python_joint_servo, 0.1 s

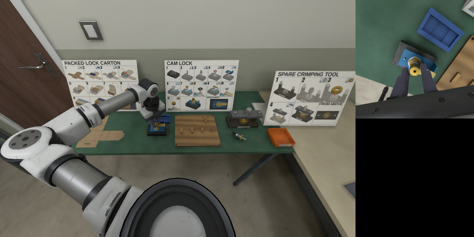R joints -70 93 96 112 89 83 -80, 684 114 77, -1 -1 -100, 63 -78 0, 25. Torso joints 648. Base. Head 0 50. Camera 247 0 635, 64 0 -77, 0 -100 0
arm.servo_j([-1.225, 1.625, 1.679, 1.953, 1.549, 1.451, -1.405])
arm.gripper.move(0.025)
torso.move(0.648)
base.move(0.000, 0.000, 0.000)
head.move(-0.002, 0.872)

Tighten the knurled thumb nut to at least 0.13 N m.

arm.servo_j([-1.223, 1.636, 1.683, 1.956, 1.549, 1.446, -1.924])
torso.move(0.646)
